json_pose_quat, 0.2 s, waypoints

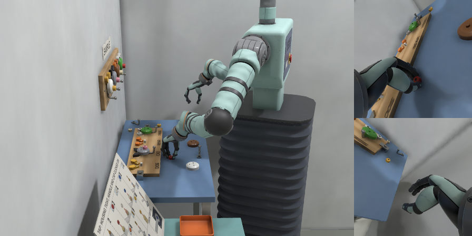R 361 -197 935, 0 0 -100, 100 0 0, 31, tips 12 17 104, 20 61 105, 5 61 105. L 316 248 854, 0 0 -100, -96 26 0, 12, tips 13 -26 104, 20 -51 105, 5 -51 104. Base. Camera -243 1709 1639, 32 -87 -37, -94 -34 -1
{"right": {"position": [0.361, -0.197, 0.935], "rotation": [0.000, 0.706, 0.708, 0.001], "gripper": 0.031, "thumb": [0.012, 0.017, 0.104], "index": [0.020, 0.061, 0.105], "middle": [0.005, 0.061, 0.105]}, "left": {"position": [0.316, 0.248, 0.854], "rotation": [0.001, -0.607, 0.795, 0.000], "gripper": 0.012, "thumb": [0.013, -0.026, 0.104], "index": [0.020, -0.051, 0.105], "middle": [0.005, -0.051, 0.104]}, "base": [0.000, 0.000, 0.000]}

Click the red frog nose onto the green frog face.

{"left": {"position": [0.316, 0.249, 0.854], "gripper": 0.000, "thumb": [0.012, -0.026, 0.105], "index": [0.019, -0.044, 0.103], "middle": [0.005, -0.046, 0.102]}}
